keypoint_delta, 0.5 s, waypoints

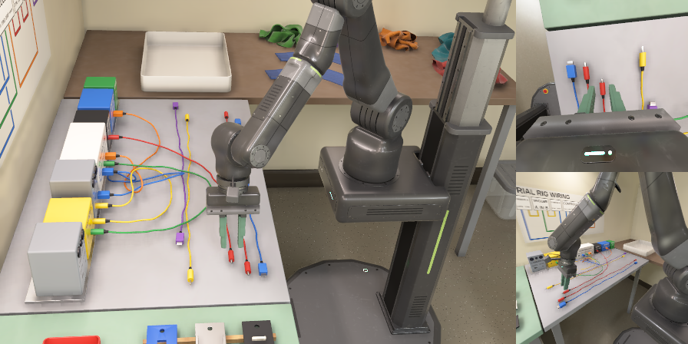R -4 837 959, 3 97 -25, -99 0 -11, 25. Base. Camera 1689, 4 56 83, 100 -6 0

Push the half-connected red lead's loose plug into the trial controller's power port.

R499535506505500501496500500 B500501500
